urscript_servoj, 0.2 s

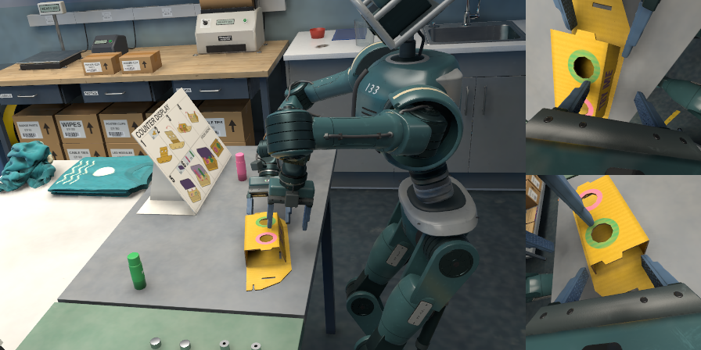R joints 65 38 -93 109 78 -36 -13, 398 20 26, 8 70 -71, 99 -16 -5, 94. L joints 108 29 -125 129 74 -60 14, 346 101 59, 17 -3 -98, -98 -3 -17, 80. Torso joints 426. Base. Camera 308 1268 781, 7 -89 -44, -100 -3 -9
servoj([1.1426, 0.6592, -1.6208, 1.9022, 1.3549, -0.6253, -0.2218]) # right
rq_move(36) # right
servoj([1.8765, 0.5122, -2.1831, 2.2533, 1.2949, -1.0502, 0.2394]) # left
rq_move(70) # left
set_torso([0.426])
set_base([0.000, 0.000, 0.0000])

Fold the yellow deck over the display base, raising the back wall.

servoj([1.1488, 0.6618, -1.6172, 1.8888, 1.3617, -0.6267, -0.2438]) # right
rq_move(0) # right
servoj([1.8708, 0.5131, -2.1853, 2.2444, 1.3044, -1.0451, 0.2287]) # left
rq_move(71) # left
set_base([0.000, 0.000, 0.0001])
